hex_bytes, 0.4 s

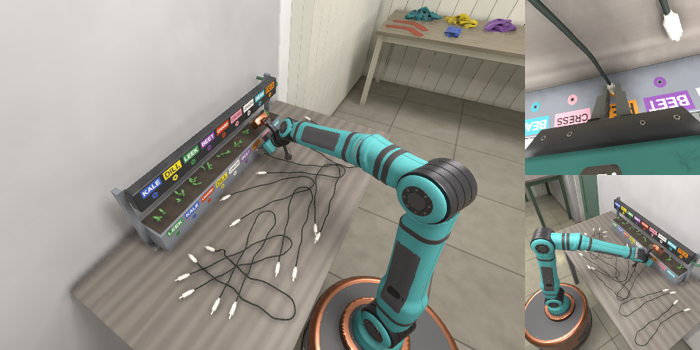R -24 784 907, -57 74 36, -53 0 -85, 12. Camera 833, -1 72 69, 100 2 0

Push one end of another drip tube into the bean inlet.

8017F97A4801800801BDA
